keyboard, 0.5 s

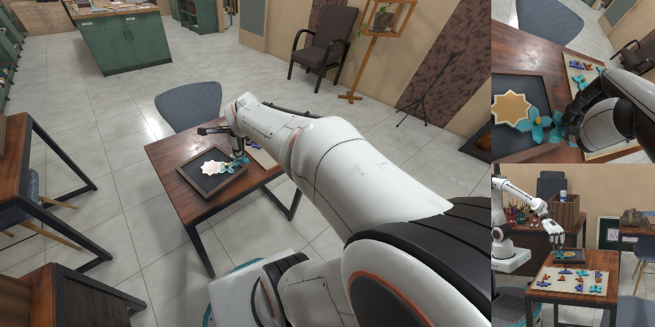R -25 506 530, 1 100 2, -5 -2 100, 3, tips 21 54 177, 34 78 179, 9 80 178, -14 58 89, -30 57 81. Base. Camera 612, 0 73 69, 100 0 0

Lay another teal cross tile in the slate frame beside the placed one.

> a90 f7 s55 i1 e11 x3
